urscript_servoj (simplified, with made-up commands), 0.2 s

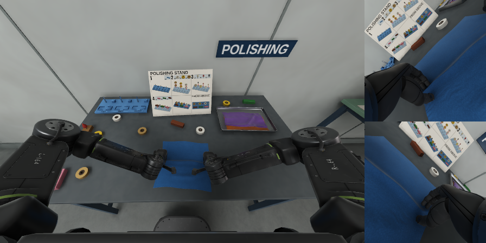R joints 71 39 -122 125 13 -80 114, 391 -122 13, 2 -3 -100, 100 -6 2, 25, tips 13 21 105, 17 57 105, 3 58 105, -11 58 102, -23 60 92. L joints 75 34 -124 121 14 -74 111, 405 94 13, 2 2 -100, -100 7 -2, 17, tips 12 -22 105, 17 -51 105, 3 -52 105, -11 -46 102, -24 -48 92. Torso joints 810. Base. Head 0 48. Camera 131 0 628, 67 0 -74, 0 -100 0
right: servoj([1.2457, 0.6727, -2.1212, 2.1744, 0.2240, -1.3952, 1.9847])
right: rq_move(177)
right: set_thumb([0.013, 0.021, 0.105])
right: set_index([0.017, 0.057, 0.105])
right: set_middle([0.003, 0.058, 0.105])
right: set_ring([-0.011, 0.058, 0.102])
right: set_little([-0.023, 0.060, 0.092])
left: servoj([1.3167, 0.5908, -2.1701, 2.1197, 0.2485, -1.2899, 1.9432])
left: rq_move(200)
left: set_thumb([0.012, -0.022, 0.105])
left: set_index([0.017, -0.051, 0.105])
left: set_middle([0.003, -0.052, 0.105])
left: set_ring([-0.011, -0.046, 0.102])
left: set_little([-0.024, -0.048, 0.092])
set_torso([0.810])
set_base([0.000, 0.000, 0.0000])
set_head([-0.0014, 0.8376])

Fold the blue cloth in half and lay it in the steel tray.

right: servoj([1.2437, 0.6709, -2.1209, 2.1660, 0.2214, -1.3904, 1.9845])
right: rq_move(240)
right: set_thumb([0.013, 0.026, 0.105])
right: set_index([0.018, 0.054, 0.105])
right: set_middle([0.003, 0.054, 0.105])
right: set_ring([-0.011, 0.054, 0.102])
right: set_little([-0.023, 0.055, 0.092])
left: servoj([1.3142, 0.5889, -2.1696, 2.1111, 0.2460, -1.2850, 1.9432])
left: rq_move(252)
left: set_thumb([0.013, -0.035, 0.102])
left: set_index([0.017, -0.045, 0.104])
left: set_middle([0.003, -0.048, 0.104])
left: set_ring([-0.011, -0.045, 0.102])
left: set_little([-0.023, -0.048, 0.092])
